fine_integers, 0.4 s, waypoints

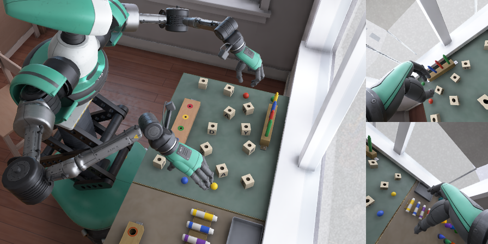R 562 -266 235, 0 -1 -100, 100 0 0, 96, tips 15 -12 123, 21 106 124, 4 106 125, -13 107 122, -28 104 102. L 642 190 207, 0 0 -100, -100 1 0, 29, tips 15 -25 124, 24 -69 125, 6 -69 125, -10 -40 66, -21 -39 59. Base. Camera 708 -805 1157, -19 60 -78, 95 31 1
56199,-26649,23538,22168,22216,-87,9600,1496,-1204,12306,2111,10565,12424,395,10633,12532,-1254,10669,12163,-2814,10436,10223,64177,18971,20734,22112,-22256,37,2923,1517,-2458,12426,2361,-6896,12493,625,-6868,12538,-981,-4046,6593,-2089,-3924,5930,0,0,0

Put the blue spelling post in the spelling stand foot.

56183,-26638,23576,22164,22216,-81,9600,1492,-1200,12307,2112,10562,12425,393,10631,12533,-1256,10666,12164,-2815,10434,10224,74149,18985,19974,22113,-22256,40,2908,1517,-2413,12434,2389,-6868,12546,605,-6870,12541,-988,-4066,6578,-2062,-3921,5927,2,-2,3
